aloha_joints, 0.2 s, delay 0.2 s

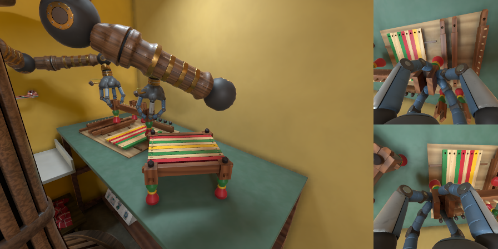R joints 65 65 -94 129 70 -93 36, 527 -201 191, 4 17 -98, 89 44 11, 33, tips 0 -22 171, 32 -10 176, -8 31 175, -20 -5 171. L joints 45 71 -88 105 82 -90 -10, 634 125 191, -10 -19 -98, -36 92 -14, 26, tips 0 14 171, 31 7 175, -10 -32 175, -11 3 170. Torso joints 386. Base. Camera -312 -667 517, 89 27 -37, 31 -95 3
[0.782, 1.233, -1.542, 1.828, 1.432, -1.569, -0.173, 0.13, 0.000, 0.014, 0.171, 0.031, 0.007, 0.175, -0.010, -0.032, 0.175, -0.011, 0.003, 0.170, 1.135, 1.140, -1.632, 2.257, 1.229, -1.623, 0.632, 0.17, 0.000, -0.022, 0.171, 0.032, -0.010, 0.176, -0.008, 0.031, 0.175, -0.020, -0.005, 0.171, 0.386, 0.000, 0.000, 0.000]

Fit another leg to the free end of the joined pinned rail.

[0.767, 1.230, -1.538, 1.819, 1.446, -1.569, -0.218, 0.06, 0.000, 0.003, 0.164, -0.002, -0.001, 0.155, 0.003, 0.000, 0.156, 0.004, 0.000, 0.159, 1.122, 1.135, -1.628, 2.254, 1.227, -1.618, 0.640, 0.09, 0.000, -0.014, 0.166, -0.003, 0.002, 0.154, 0.001, -0.002, 0.156, -0.002, 0.002, 0.159, 0.387, 0.000, 0.000, 0.000]
